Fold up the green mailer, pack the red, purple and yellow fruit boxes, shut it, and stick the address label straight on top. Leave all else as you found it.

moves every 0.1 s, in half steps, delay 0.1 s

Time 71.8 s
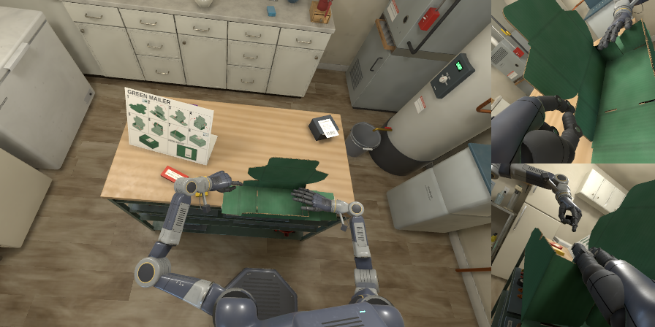C562 R594770331436577502427438530030t556604574i527643597m504654602r483645597l460622586e656768253 L502749344523597512413526458000t533422594i529390621m505460564r490463559l478462554e445723259

R499524502t502498502 L492526512497506505500
Rl495493507 L499502502
L503498499
Rl496493507
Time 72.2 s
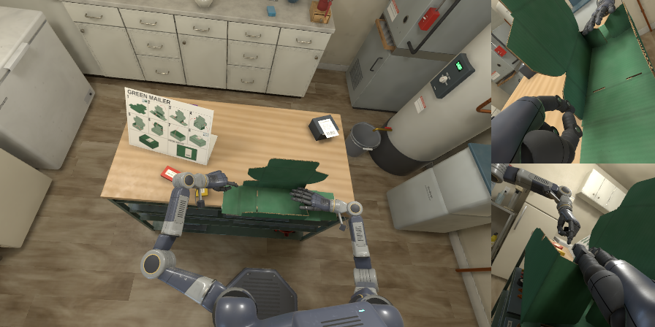C562 R592771332436577502427438529029t555604575i527643597m504654602r483645597l460623585e656768253 L498758348520598507409521463000t533422594i529390621m505460564r490463559l478462554e447725264

R502524501
hold
L504498501
Rt502498501
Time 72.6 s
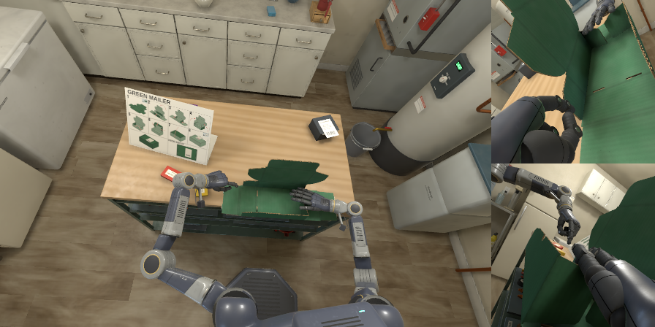C562 R592771332436577502427438529030t555604575i527643597m504654602r483645597l460623585e656768253 L498758347520598508409521463000t533422594i529390621m505460564r490463559l478462554e447725264

L503500502
Rt503498501 L503500502
Rt502499502
L508488496501498498500
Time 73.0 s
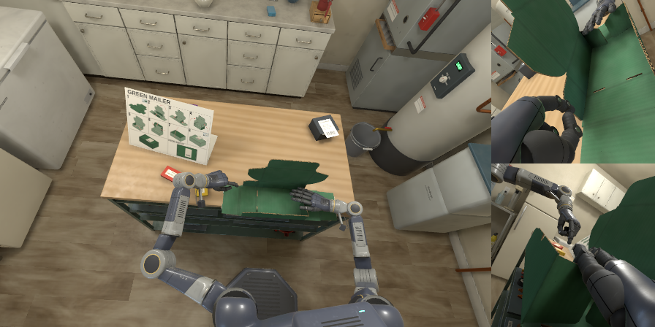C562 R592771332436577502427438529029t555604574i527643597m504654602r483645597l460623585e656768253 L498758348520598508409521463000t533422594i529390621m505460564r490463559l478462554e447725264

Rt503498502 L523452484503488495500
Rl496492508 L538422475506482492500e480482465
Rt503498501 L551422474505482489500e483476472
Rt504498501 L565438481505484489500e489480483
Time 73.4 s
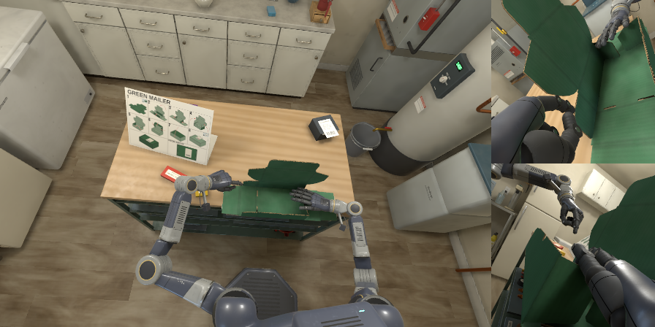C562 R592771332436577502427438529030t556604574i527643597m504654602r483645597l460623585e656768253 L504746344523596513414527456000t533422594i529390621m505460564r490463559l478462554e445723260

Rt503498501l496492507 L586462490504486491500e499484504
L602480499504490493500e506482521
Rt502498502 L607490502504492493500e514482536
Rt502498502 L607490502504494493500e517478540
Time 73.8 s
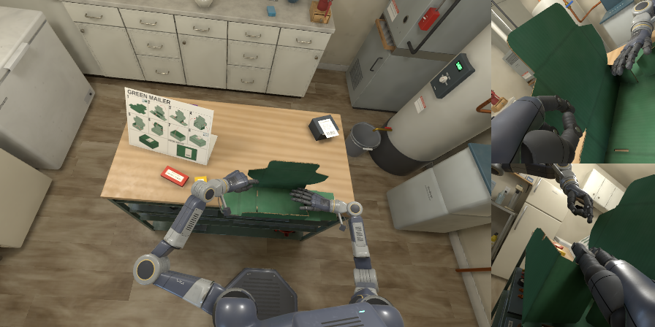C562 R592771331436577502427438529029t556604574i527643597m504654602r483645597l461622586e656768253 L523738343528594518421533449000t533422594i529390621m505460564r490463559l478462554e444718260

Rt502498502l495493507 L607490502504494493500e520470545
L605490501504492493500e525464548
Rt501498502l495493507 L605490501504492493500e534456554
L607490502504492493500e541446557
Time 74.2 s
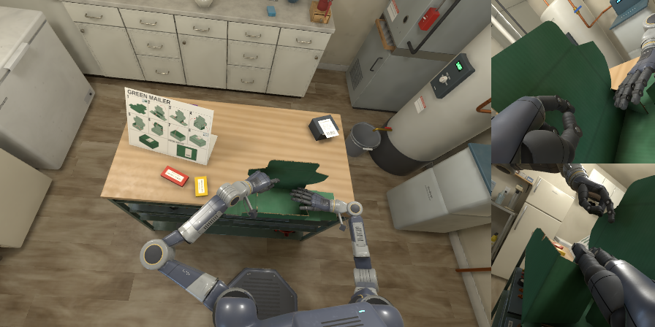C562 R592771331436577502427438529029t556604574i527643597m504654602r483645597l460623585e656768254 L546736343531592523425538446000t533422594i529390621m505460564r490463559l478462554e449711270

L608490500504492493500e552444559
Rt502498502 L604492502504492493500
Rt501498502 L594492510506494494500
L576494527503494495500
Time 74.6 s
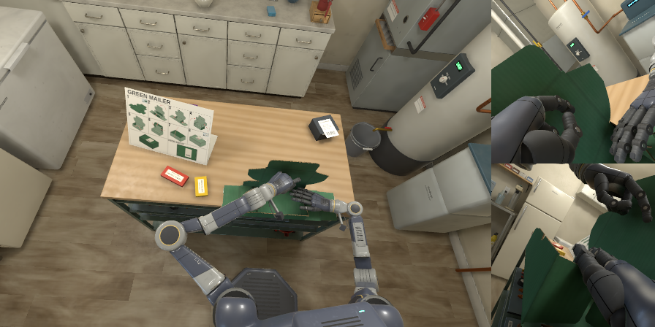C562 R593771332436577502427438529029t554604574i527643597m504654602r483645597l460623585e656768254 L569734344534590527430544444000t533422594i529390621m505460564r490463559l478462554e460701283

L541500554502496497500e542504535
Rt503498502 L513506571e534502525
Rt504498502 L501514570
Rt504498501l496492507 L500518560i499499500
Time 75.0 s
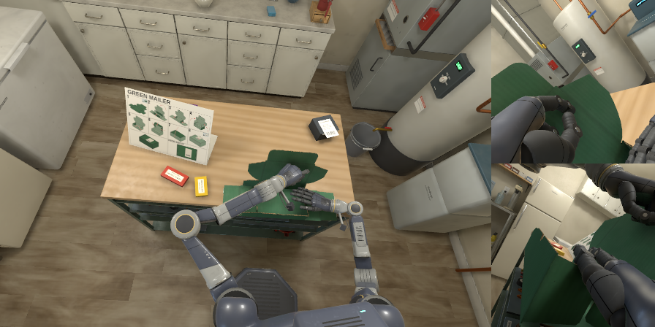C562 R593770332436577503427438529030t554604575i527643597m504654602r483645597l459624584e656768254 L577734355535589529432546443000t533422594i530391621m505460564r490463559l478462554e470700292

L502518544i498499500
Rt503499501l498491510 L501512524
Rt504498501l499492509 L499500490i498499500
Rt502499501l500490511 L499488458e484472487
